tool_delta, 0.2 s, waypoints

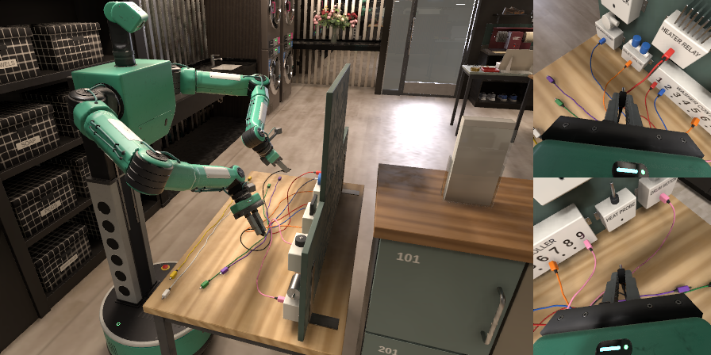R -28 716 1024, 47 77 -43, -67 0 -74, 13. L 72 639 1364, 62 76 21, 31 0 -95, 13. Base. Camera 1649, 0 45 89, 100 1 0

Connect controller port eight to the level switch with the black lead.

R499470495512500485487 L498532485488500513487 B500500500
